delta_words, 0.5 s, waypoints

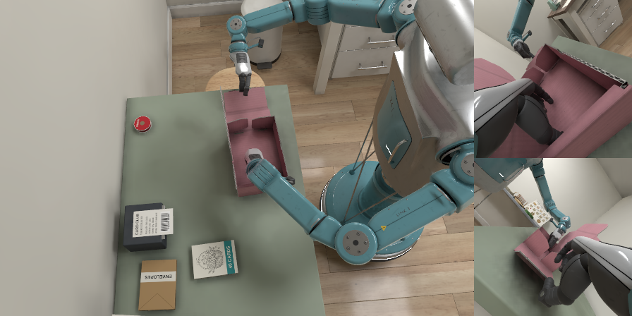R -21 1097 797, -5 84 -54, 12 -53 -84, 22, tips 16 21 105, 16 74 107, 6 43 75. L 1 1126 517, -15 99 -2, 16 1 -99, 48, tips 13 -3 124, 14 -88 125, 6 -44 73. Base. Camera 1143, -4 89 45, 100 4 0

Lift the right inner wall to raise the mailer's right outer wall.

R right 4 up 23 near 37 tipnear 2 close 1t500500501i500500500m500500500 L right 2 down 16 near 3 tipright 1 open 2t502501500i501497500m500500500
